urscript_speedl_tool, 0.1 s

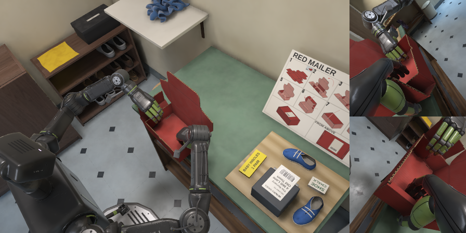R -110 1004 585, 10 99 0, -66 7 75, 52, tips 15 14 124, 22 81 126, 4 81 125, -13 81 121, -27 83 110. L -273 957 735, 23 97 -3, -65 17 74, 73, tips 15 -1 124, 21 -89 126, 4 -90 125, -13 -90 122, -27 -90 109. Base. Camera 1025, -14 79 60, 99 17 0

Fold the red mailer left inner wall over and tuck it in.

speedl(in_tool([0.000, 0.000, 0.000, 0.00, 0.00, 0.00]), a=5) # right
rq_move(110) # right
set_thumb([0.000, 0.000, 0.000]) # right
set_index([-0.001, -0.014, -0.008]) # right
set_middle([0.000, 0.000, 0.000]) # right
set_ring([0.000, 0.000, 0.000]) # right
set_little([0.000, 0.000, 0.000]) # right
speedl(in_tool([0.006, -0.008, -0.003, 0.27, 0.01, 0.00]), a=5) # left
rq_move(46) # left
set_thumb([0.000, 0.022, -0.002]) # left
set_index([0.000, -0.023, 0.003]) # left
set_middle([0.000, -0.023, 0.002]) # left
set_ring([0.000, -0.017, 0.000]) # left
set_little([0.001, -0.019, -0.007]) # left
set_base([0.000, 0.000, 0.00])
